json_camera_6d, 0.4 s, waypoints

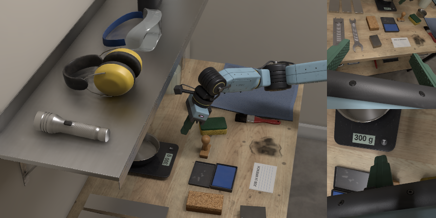R 71 71 1829, -40 77 50, -11 -59 80, 0. L 469 181 1353, -69 7 72, 58 -53 62, 110. Camera 1278, -1 -79 -61
{"right": {"position": [0.071, 0.071, 1.829], "rotation": [-0.911, -0.264, -0.318, -0.110, -0.586, 0.803], "gripper": 0.000}, "left": {"position": [0.469, 0.181, 1.353], "rotation": [-0.425, -0.844, -0.327, 0.582, -0.531, 0.616], "gripper": 0.110}}

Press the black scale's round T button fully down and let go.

{"right": {"position": [0.068, 0.076, 1.830], "rotation": [-0.924, -0.240, -0.296, -0.101, -0.596, 0.797], "gripper": 0.000}, "left": {"position": [0.469, 0.181, 1.353], "rotation": [-0.425, -0.844, -0.327, 0.582, -0.531, 0.615], "gripper": 0.110}}
